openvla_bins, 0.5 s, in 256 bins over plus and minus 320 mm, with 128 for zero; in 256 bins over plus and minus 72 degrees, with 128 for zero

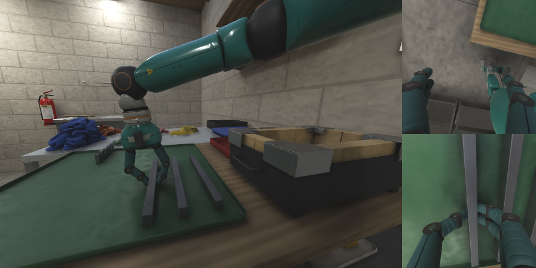R -131 116 348, 9 97 23, 96 -15 23, 11, tips 0 -9 144, 12 18 146, -12 18 146. L -414 -80 -91, 0 98 20, 90 -9 43, 126, tips 0 75 145, 12 -74 147, -12 -74 147. Base. Head -26 12. Camera 207, 0 -98 -20

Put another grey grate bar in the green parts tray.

128 130 128 128 128 128 0 128 122 132 128 133 130 128 133 130 128 128 128 128 128 128 255 128 128 128 128 128 128 128 128 128 128 128 128 128 128
